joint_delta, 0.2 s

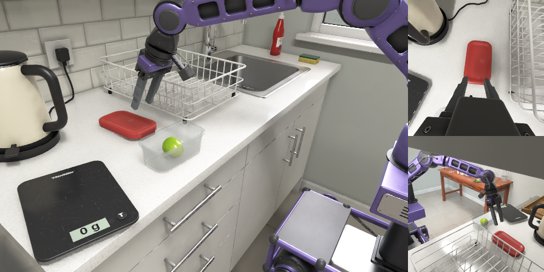R joints -45 47 -20 60 2 53 32, 644 356 106, 43 0 -90, 1 -100 0, 38. Torso joints 91. Camera 121 823 405, 50 -71 -50, -80 -59 5

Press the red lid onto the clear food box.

R499516484513483421508500
